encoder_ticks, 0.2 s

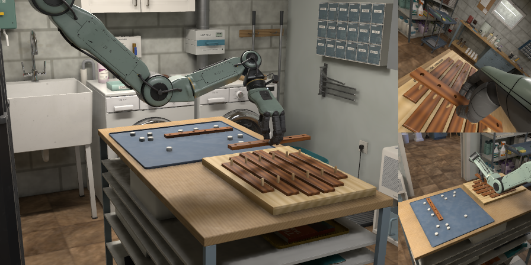R joints -6 40 67 -38 -104 80, 736 -55 111, 0 1 -100, 10 -99 -1, 25, tips 19 34 149, 31 77 150, 9 78 150, -13 51 67. Torso joints 730. Base. Camera 27 -1492 568, 30 92 -27, 95 -31 0
1982,2502,2811,1617,869,2954,25,19,34,149,31,77,150,9,78,150,-13,51,67,730,0,0,2048

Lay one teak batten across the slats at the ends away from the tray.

2035,2506,2807,1621,902,2914,10,22,54,144,30,67,147,8,68,146,-13,50,68,730,0,0,2048
